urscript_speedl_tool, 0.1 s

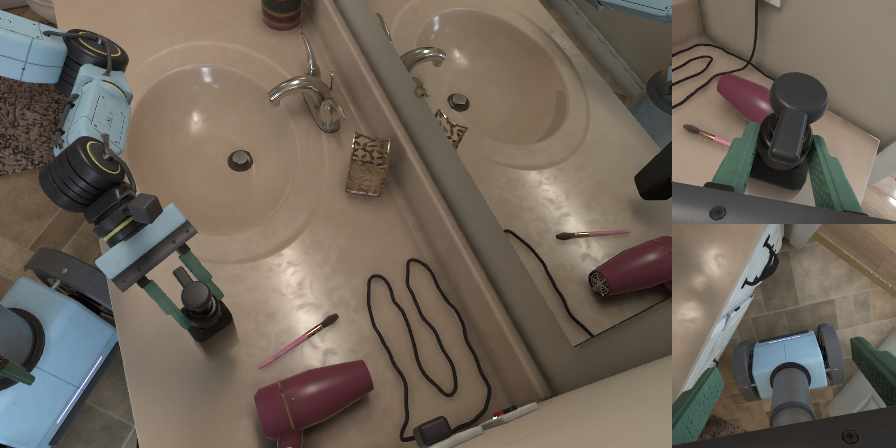R -338 603 59, 0 100 0, -40 0 -92, 110. L -131 617 207, 63 51 -58, -68 1 -73, 41. Camera 813, 6 88 47, 100 -7 0

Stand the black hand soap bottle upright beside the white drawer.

speedl(in_tool([0.000, 0.000, 0.000, 0.00, 0.00, 0.00]), a=5) # right
rq_move(0) # right
speedl(in_tool([-0.102, 0.093, 0.076, -0.13, -0.03, 0.10]), a=5) # left
rq_move(196) # left
